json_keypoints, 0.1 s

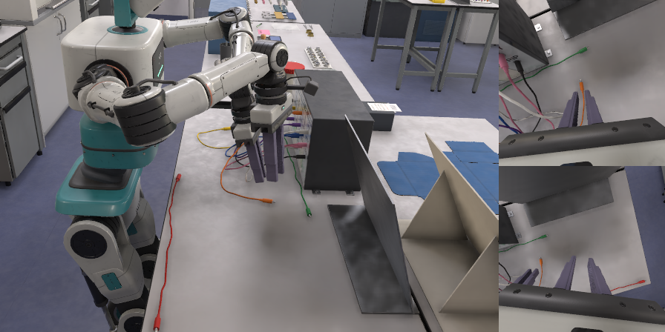R 440 -320 1072, 12 -6 -99, -42 -91 0, 30. L 425 -117 943, 26 -7 -96, -26 -97 0, 16. Base. Camera 323 -1235 1593, 6 87 -48, 100 -3 5
{"right": {"points": [425.0, -312.1, 1190.6, 450.3, -297.1, 1071.7, 429.4, -342.1, 1071.9]}, "left": {"points": [393.3, -108.3, 1058.2, 420.4, -134.4, 942.8, 429.6, -99.4, 942.8]}, "base": [0.0, 0.0, 0.000]}

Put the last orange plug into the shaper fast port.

{"right": {"points": [425.1, -312.1, 1190.5, 450.5, -297.1, 1071.6, 429.5, -342.1, 1071.8]}, "left": {"points": [399.4, -110.0, 1040.2, 426.1, -137.4, 924.8, 436.0, -99.4, 924.8]}, "base": [-0.1, 0.0, 0.000]}
